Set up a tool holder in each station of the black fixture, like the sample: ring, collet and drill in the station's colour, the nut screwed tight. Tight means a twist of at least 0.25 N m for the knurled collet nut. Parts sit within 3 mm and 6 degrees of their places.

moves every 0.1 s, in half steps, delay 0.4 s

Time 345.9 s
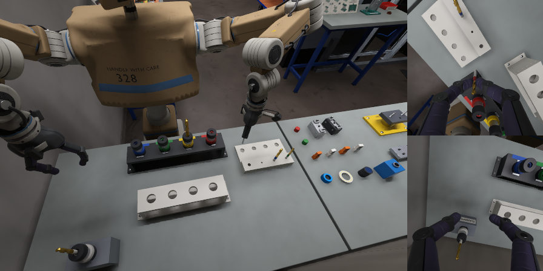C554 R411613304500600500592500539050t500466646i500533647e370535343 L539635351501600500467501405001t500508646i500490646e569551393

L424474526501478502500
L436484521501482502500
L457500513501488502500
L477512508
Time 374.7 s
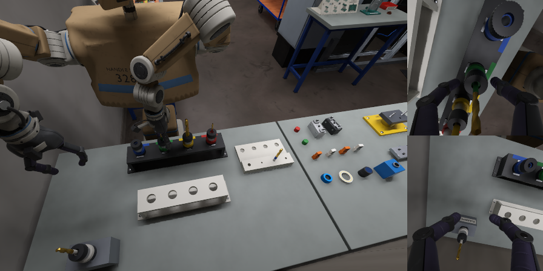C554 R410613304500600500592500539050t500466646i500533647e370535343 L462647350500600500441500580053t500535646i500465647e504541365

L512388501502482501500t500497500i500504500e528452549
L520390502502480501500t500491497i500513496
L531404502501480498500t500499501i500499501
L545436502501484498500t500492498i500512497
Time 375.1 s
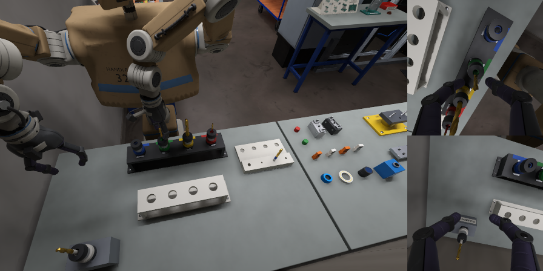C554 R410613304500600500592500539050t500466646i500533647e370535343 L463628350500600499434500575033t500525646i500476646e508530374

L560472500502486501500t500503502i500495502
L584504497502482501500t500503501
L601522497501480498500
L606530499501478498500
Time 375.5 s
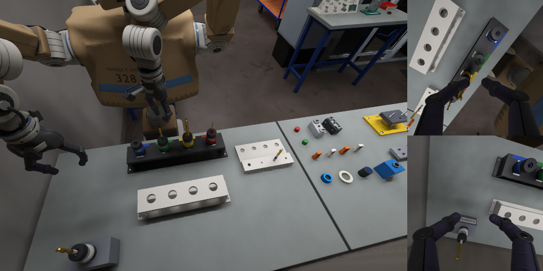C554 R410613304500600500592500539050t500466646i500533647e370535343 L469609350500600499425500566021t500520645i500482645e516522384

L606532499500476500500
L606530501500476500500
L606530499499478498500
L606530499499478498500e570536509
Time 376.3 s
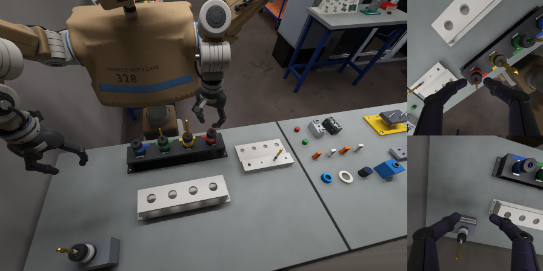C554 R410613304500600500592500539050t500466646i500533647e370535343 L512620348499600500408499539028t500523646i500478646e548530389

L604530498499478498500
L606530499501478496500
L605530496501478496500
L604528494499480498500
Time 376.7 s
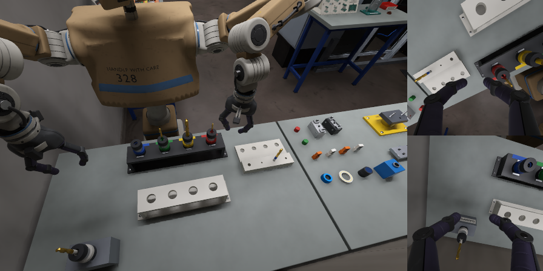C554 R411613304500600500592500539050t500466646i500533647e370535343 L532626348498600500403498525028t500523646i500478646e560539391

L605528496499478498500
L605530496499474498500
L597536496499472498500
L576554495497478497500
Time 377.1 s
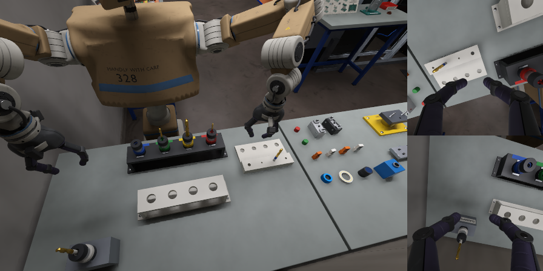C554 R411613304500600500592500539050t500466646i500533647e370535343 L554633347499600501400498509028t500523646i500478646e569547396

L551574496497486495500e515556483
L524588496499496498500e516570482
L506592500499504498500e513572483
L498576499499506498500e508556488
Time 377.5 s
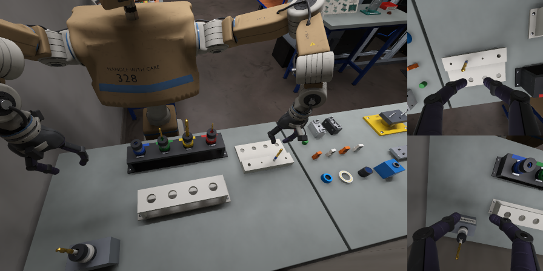C554 R411613304500600500592500539050t500466646i500533647e370535343 L578644346498600501401498489028t500523646i500478646e574556397

L496550499e503536490
L496524499
hold
L498498501498502499500
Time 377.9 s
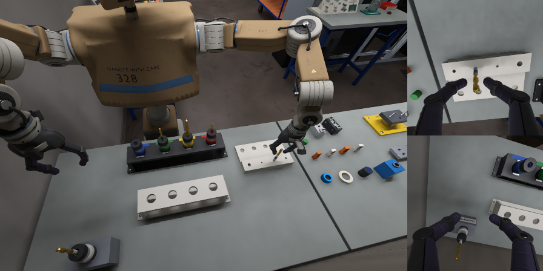C554 R411613304500600500592500539050t500466646i500533647e370535343 L582663346499600501401500489028t500523646i500478646e577570394

hold
L498496501
hold
hold
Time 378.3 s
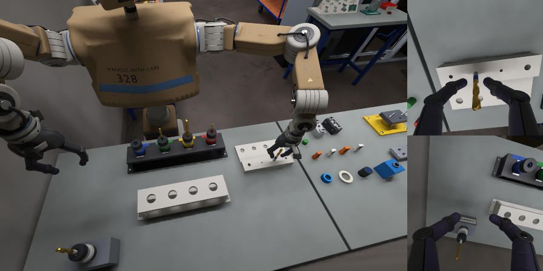C554 R411613304500600500592500539050t500466646i500533647e370535343 L581667345500600500401500490028t500523646i500478646e578573394

L496494501
L494494500
L493494502
L495496503
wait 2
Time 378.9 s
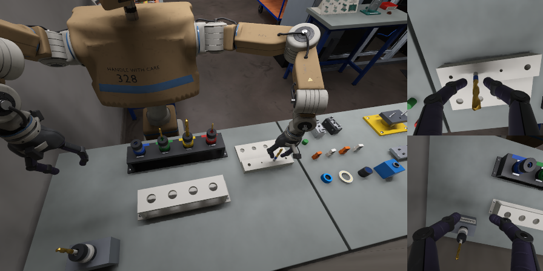C554 R411613304500600500592500539050t500466646i500533647e370535343 L581666345500600500400500490028t500523646i500478646e578572394

L498500501
L497504503t500495500i500504500
hold
Lt500495500i500505500
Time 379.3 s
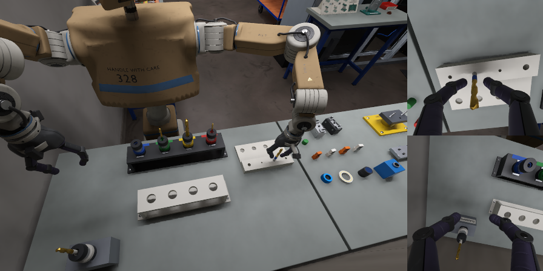C554 R411613304500600500592500539050t500466646i500533647e370535343 L581666345500600500400500490028t500523646i500478646e578572394

Lt500495500i500505500
Lt500495500i500505500
Lt500495500i500505500
Lt500495500i500505500
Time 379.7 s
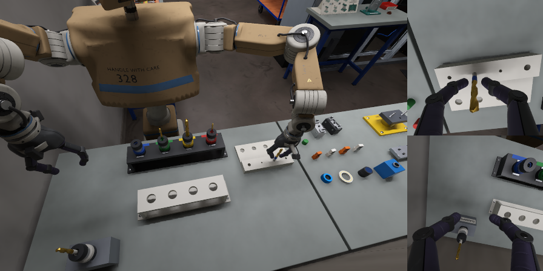C554 R411613304500600500592500539050t500466646i500533647e370535343 L581667345500600500400500490019t500518646i500482646e578573394

Lt500495500i500505500
Lt500497500i500502500
Lt500497499i500505498
Lt500495497i500510495
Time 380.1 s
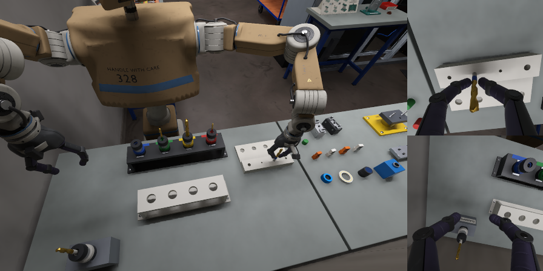C554 R411613304500600500592500539050t500466646i500533647e370535343 L581667345500600500400500490010t500513646i500487646e578573394

Lt500492496i500513494
hold
L498496501t500491496i500512495
hold
L498492501
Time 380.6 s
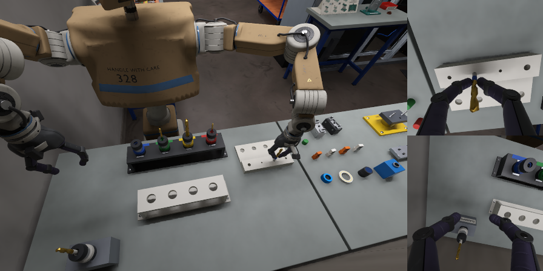C554 R411613304500600500592500539050t500466646i500533647e370535343 L581667345500600500400500490006t500511646i500489646e578573394

L498488501
L498486501
L497486503
L497488503
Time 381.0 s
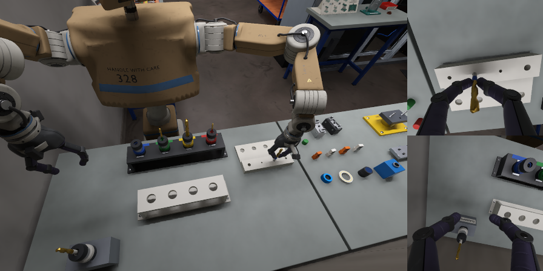C554 R411613304500600500592500539050t500466646i500533647e370535343 L581667345500600500400500490005t500510646i500489646e578573394

hold
hold
hold
hold
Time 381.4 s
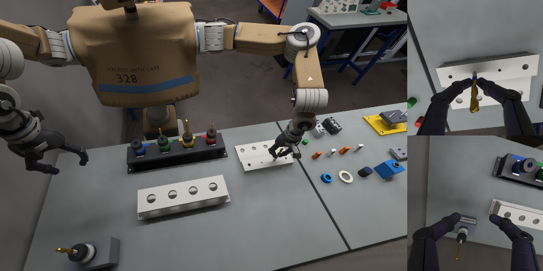C554 R411613304500600500592500539050t500466646i500533647e370535343 L581666345500600500400500490005t500510646i500489646e578572394

hold
L497498503
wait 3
L499480502498494499500
L499464502498486499500
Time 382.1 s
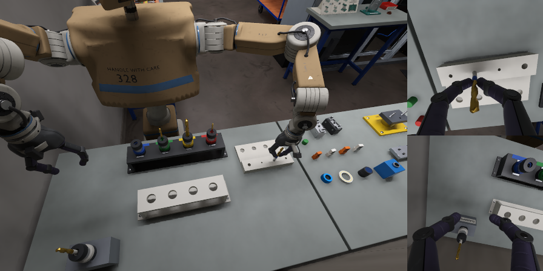C554 R411613304500600500592500539050t500466646i500533647e370535343 L581665345500600500400500490005t500510646i500489646e578572394

L497466503500484500500
L493474502502484501500
L487476501500480500500
L480472498500478500500
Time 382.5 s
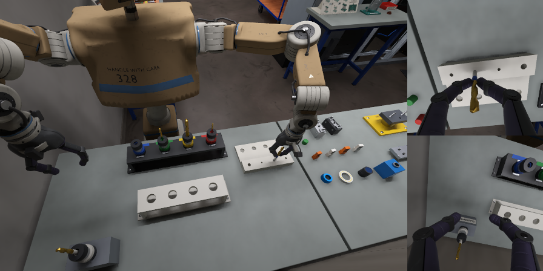C554 R411613304500600500592500539050t500466646i500533647e370535343 L581663345500600499401500487005t500510646i500489646e578571395

L463468498500484500500
L445464495501496498500
L431462495501512498500
L421462494502526501500
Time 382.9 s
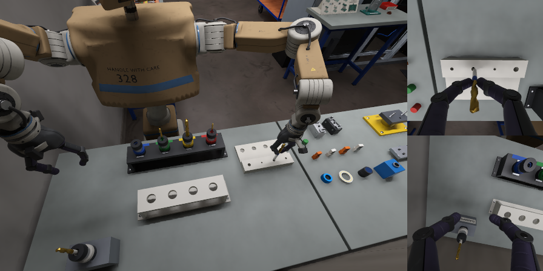C554 R411613304500600500592500539050t500466646i500533647e370535343 L579657345500600500404499471005t500510646i500489646e578569396

L413462490501530502500e475464470
L413466492499524502500e468458466
L409466491500514500500
L409468491
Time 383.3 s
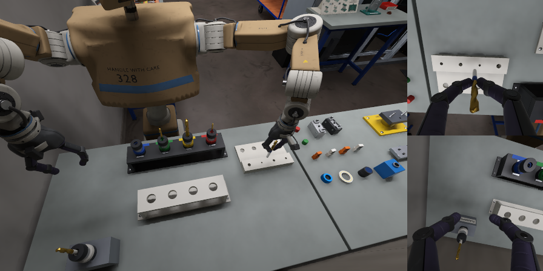C554 R411613304500600500592500539050t500466646i500533647e370535343 L565650344500600500402500478005t500510646i500489646e576565394

L407468490501502502500e459470459
L407470490e453462462
L407470492e449466461
L405470492
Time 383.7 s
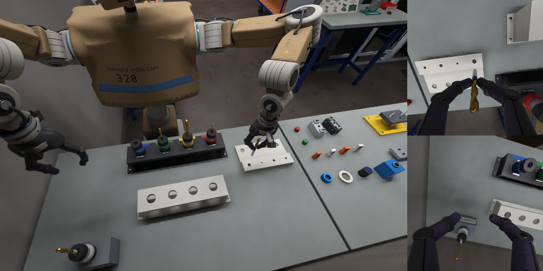C554 R411613304500600500592500539050t500466646i500533647e370535343 L547643341501600500401501489005t500510646i500489646e569557387

L405470490
L407472490
L405472490
L407472490e433478466
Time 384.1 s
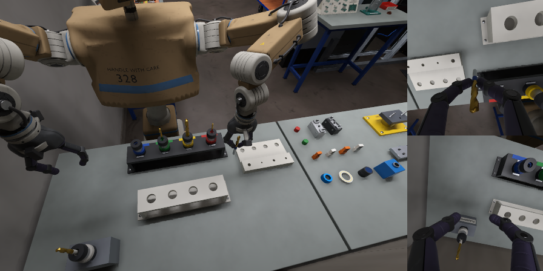C554 R411613304500600500592500539050t500466646i500533647e370535343 L527637339500600500401500490005t500510646i500489646e559550379

L407472492e424468474
L407472492e421470478
L409472491
L409472491
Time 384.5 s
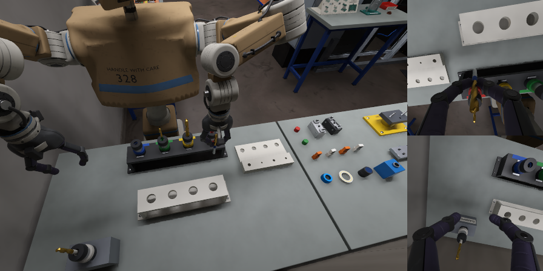C554 R411613304500600500592500539050t500466646i500533647e370535343 L507632336500600500401500490005t500510646i500489646e545546371

L409472491
L411472491
L429478494
L451484497
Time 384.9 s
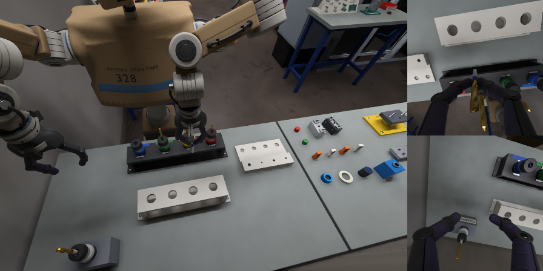C554 R410613304500600500592500539050t500466646i500533647e370535342 L487626334500600500401500490005t500510646i500489646e529540367

L477490500
hold
hold
hold
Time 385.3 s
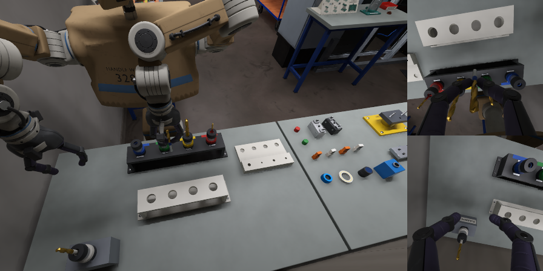C554 R410613304500600500592500539050t500466646i500533647e370535342 L472622333500600501400500490005t500510646i500489646e516539366

hold
hold
L503498503
hold
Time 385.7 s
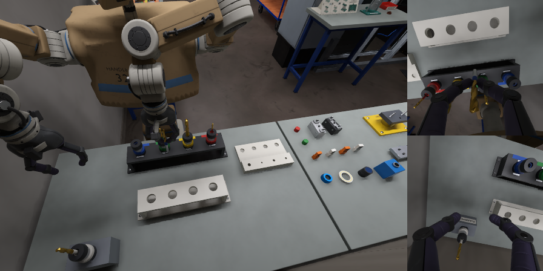C554 R410613304500600500592500539050t500466646i500533647e370535342 L470622332500600500401500490005t500510646i500489646e514539366

L503498503
hold
hold
B500500499
B498501492
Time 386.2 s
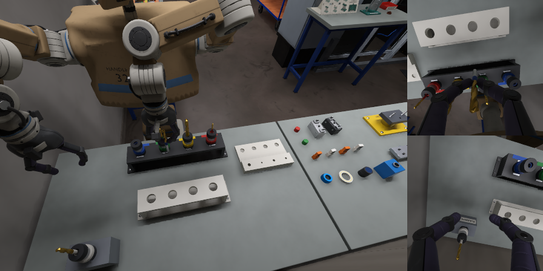C554 R410613304500600500592500539050t500466646i500533647e370535342 L471622332500600500401500490005t500510646i500489646e514539366

B495503479
L500498506498500499500 B491505464
B488506450
B485508440
B483509433
B482510427
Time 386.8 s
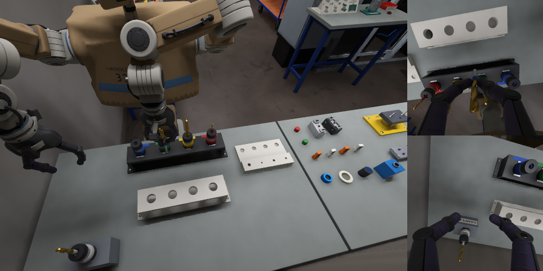C554 R406613307500600500594500535050t500466646i500533647e366535349 L468622332500600500400500494005t500510646i500489646e512539364

B483509428
B483509429
B485508438
B487507449
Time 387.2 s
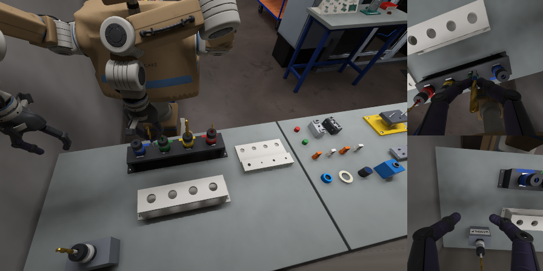C554 R389613322500600500598500517050t500466646i500533647e357535372 L454622337500600500401500513005t500510646i500489646e503539359

B490505462
B494503476
hold
hold
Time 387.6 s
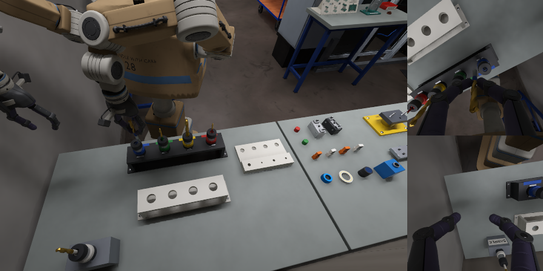C554 R374613342500600500600500498050t500466646i500533647e353535396 L441622343500600500405500532005t500510646i500489646e493539355

hold
L503496503
hold
hold
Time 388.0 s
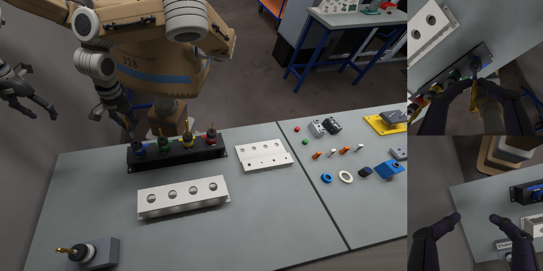C554 R370613348500600500600500492050t500466646i500533647e353535401 L437622345500600500407500537005t500510646i500489646e491539355

hold
L501498502500484500500
L501500502500468500500e496502501
L499502502500454500500
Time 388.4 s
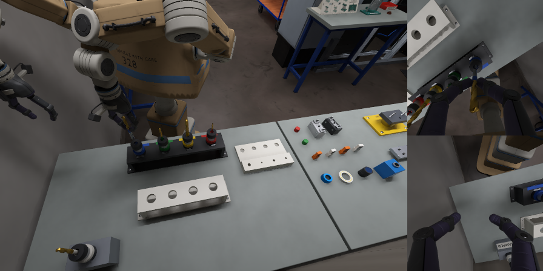C554 R371613348500600500600500492050t500466646i500533647e353535401 L437622345500600500407500537005t500510646i500489646e491539355

L501502502500446500500e496504499
L501502502500440500500
L501500502499442502500e498500499
L501502502499440502500
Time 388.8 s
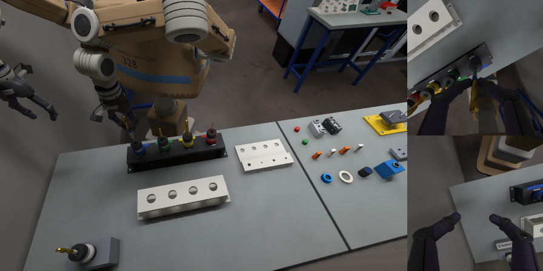C554 R371613348500600500600500492050t500466646i500533647e353535401 L437622345500600500403500523005t500510646i500489646e491540355

L503502503500442500500
L503502503500440500500e496504499
L503500503500440500500
L503500503500440500500e498504499
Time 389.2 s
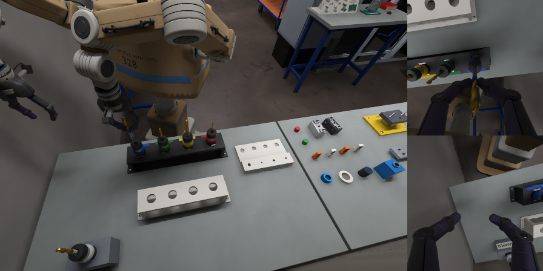C554 R371613348500600500600500492050t500466646i500533647e353535401 L437623345500600500402499480005t500510646i500489646e491540354

L501502502500442500500
L502502501500444500500e498502499
L504504501500446500500
L503508503500460500500
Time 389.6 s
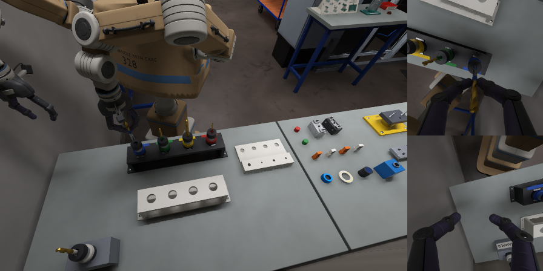C554 R371613348500600500600500492050t500466646i500533647e353535401 L437624345500600500417500444005t500510646i500489646e491540354

L501514502499472502500e498510493
L501510502
L503502503500496500500
hold
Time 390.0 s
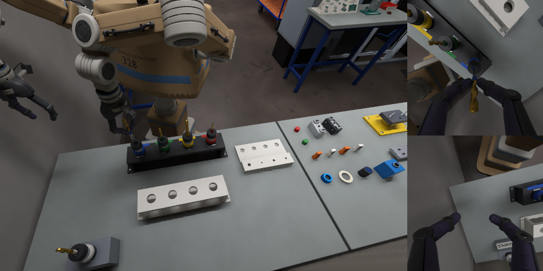C554 R371613348500600500600500492050t500466646i500533647e353535401 L437625345500600500451500413005t500510646i500489646e490542353

hold
L501506502502500501500
L501516502
L502520501
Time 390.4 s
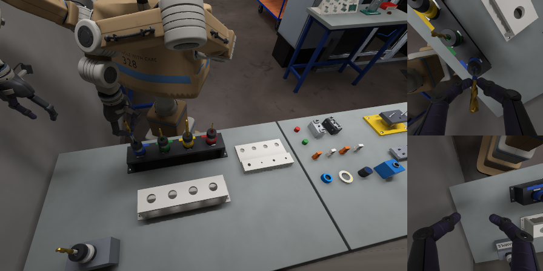C554 R371613348500600500600500492050t500466646i500533647e353535401 L437627345500600500459500409005t500510646i500489646e490542353

L503516503
L503508503
L501500502500500500500
hold
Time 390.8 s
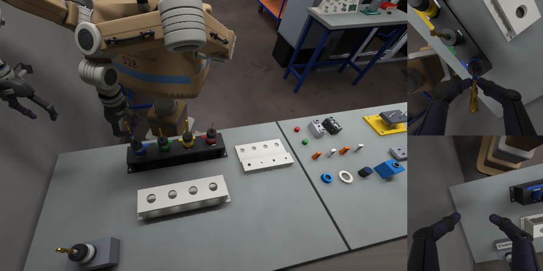C554 R371613348500600500600500492050t500466646i500533647e353535401 L437630345500600501459501409005t500510646i500489646e490544351

hold
L504504501
L504508501
hold
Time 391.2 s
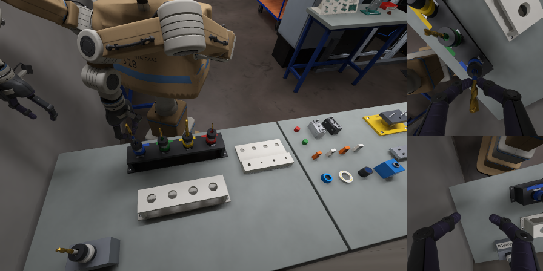C554 R371613348500600500600500492050t500466646i500533647e353535401 L437632346500600501459501409005t500510646i500489646e489545351

L501500502
hold
hold
L503512503
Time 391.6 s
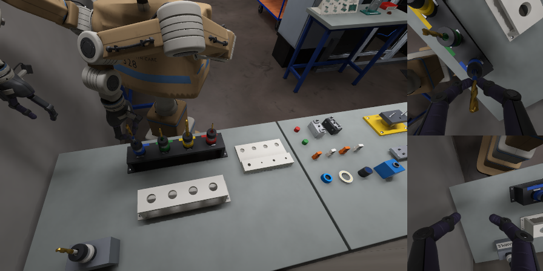C554 R371613348500600500600500492050t500466646i500533647e353535401 L437633345500600501459501409005t500510646i500489646e489546351

L503526503
L503530503
L503528503
L503516503
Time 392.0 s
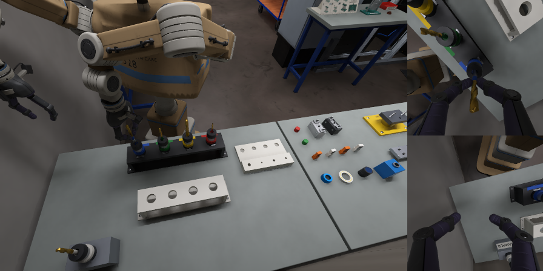C554 R371613348500600500600500492050t500466646i500533647e353535401 L437633345500600501459501409005t500510646i500489646e489547350

hold
hold
hold
L502498501t500496498i500506498
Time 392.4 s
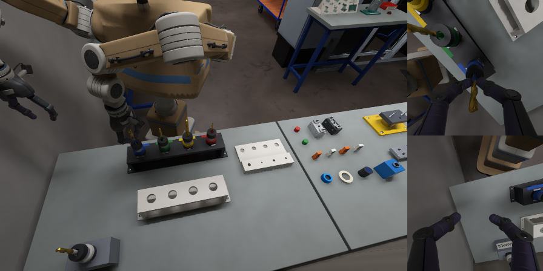C554 R371613348500600500600500492050t500466646i500533647e353535401 L437640346500600501459501409005t500510646i500489646e488550349

Lt500499500i500501500
Lt500502500i500498500
Lt500504500i500496500
Lt500512500i500489500
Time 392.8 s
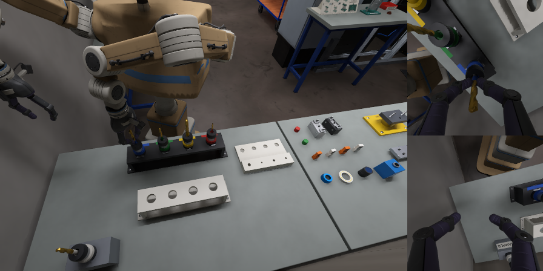C554 R371613348500600500600500492050t500466646i500533647e353535401 L437640346500600501459501409005t500510646i500489646e488550349

Lt500524500i500477500
Lt500520500i500481500
hold
hold
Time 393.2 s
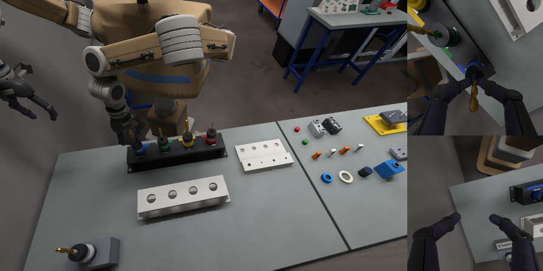C554 R371613348500600500600500492050t500466646i500533647e353535401 L437640345500600501459501409014t500515646i500485646e488550349

hold
hold
hold
L501498502500492500500
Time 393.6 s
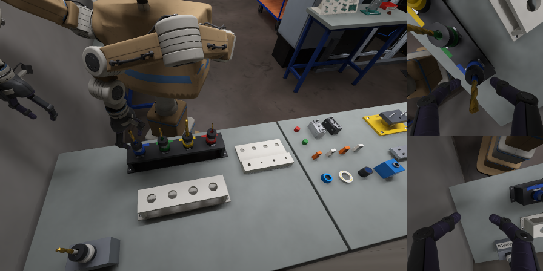C554 R371613348500600500600500492050t500466646i500533647e353535401 L437640345500600501459501409053t500535646i500466646e488550349

L503500503500482500500
L503502503500470500500
L503504503498464499500
L502510501498468499500
L501518502500476500500
L503524503
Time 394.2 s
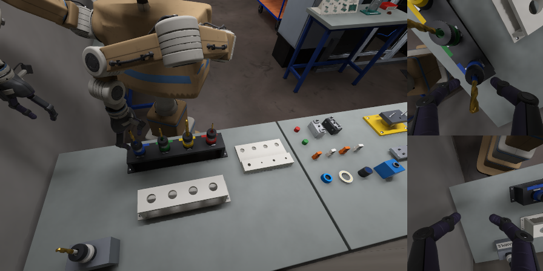C554 R371613348500600500600500492050t500466646i500533647e353535401 L437641346500600501467501406053t500535646i500466646e488551348

L503524503500496500500t500495500i500505500
L503514503
Lt500495500i500505500
Lt500495500i500505500
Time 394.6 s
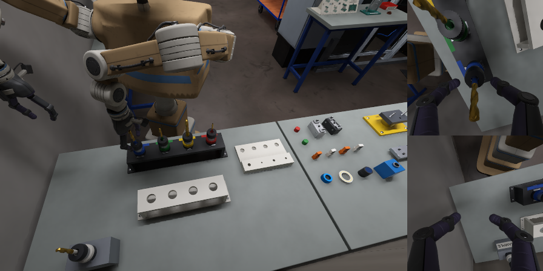C554 R371613348500600500600500492050t500466646i500533647e353535401 L437644346500600501488501401053t500535646i500466646e488555347

L501498502t500495500i500505500
Lt500495500i500505500
Lt500499500i500501500
Lt500490497i500516495
